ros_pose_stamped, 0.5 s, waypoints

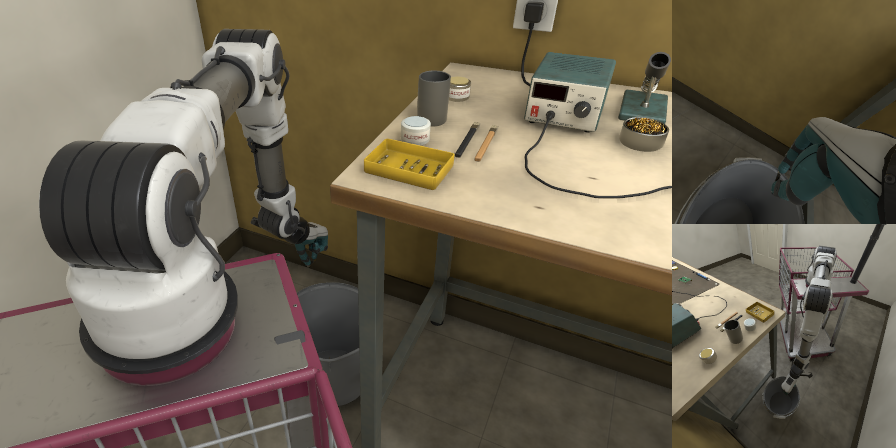R 816 -389 454, 1 -2 -100, 64 -77 2, 5, tips 15 33 125, 16 61 126, 6 44 67, -10 41 60. Camera -194 -189 1320, 78 -21 -60, -29 -96 -4
pose: {position: {x: 0.8161, y: -0.3891, z: 0.4537}, orientation: {x: 0.940, y: 0.342, z: 0.001, w: 0.009}}
gripper: {position: 0.0049}
thumb: {thumb_x: 0.0152, thumb_y: 0.0327, thumb_z: 0.1247}
index: {index_x: 0.0157, index_y: 0.0611, index_z: 0.1258}
middle: {middle_x: 0.0061, middle_y: 0.0439, middle_z: 0.0666}
ring: {ring_x: -0.0100, ring_y: 0.0412, ring_z: 0.0598}

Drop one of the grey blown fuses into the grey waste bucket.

pose: {position: {x: 0.8159, y: -0.3901, z: 0.4488}, orientation: {x: 0.939, y: 0.342, z: 0.002, w: 0.010}}
gripper: {position: 0.0000}
thumb: {thumb_x: 0.0152, thumb_y: 0.0357, thumb_z: 0.1237}
index: {index_x: 0.0157, index_y: 0.0581, index_z: 0.1248}
middle: {middle_x: 0.0061, middle_y: 0.0439, middle_z: 0.0686}
